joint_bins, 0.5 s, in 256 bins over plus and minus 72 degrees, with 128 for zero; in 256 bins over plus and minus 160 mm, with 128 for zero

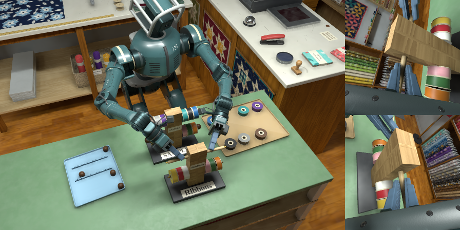R joints 92 35 -63 53 -87 66 -79, 714 -236 217, 61 48 -63, 75 -12 64, 11. L joints 85 -1 -59 43 -102 34 -93, 734 -106 213, 65 -70 -28, -34 6 -94, 11. Torso joints 239. Base. Camera 1338 -598 1219, -61 32 -73, 47 88 -1

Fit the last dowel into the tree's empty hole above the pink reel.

128 127 128 128 128 128 129 0 128 127 128 127 128 128 128 0 128 128 128 128
